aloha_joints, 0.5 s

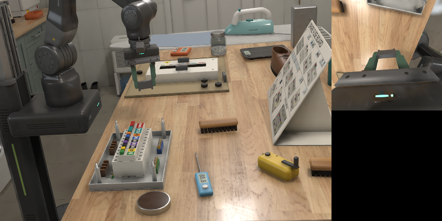R joints 20 25 100 0 55 55, 417 -200 1000, 0 1 -100, -97 -25 -1, 47. Torso joints 481. Base. Camera 652 -1546 1460, -12 92 -38, 99 9 -10
[0.354, 0.437, 1.743, 0.009, 0.959, 0.960, 0.42, 0.481, 0.000, 0.000, 0.000]

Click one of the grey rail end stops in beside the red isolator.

[0.613, 0.588, 1.556, -0.003, 0.996, 0.921, 0.33, 0.481, 0.000, 0.000, 0.000]
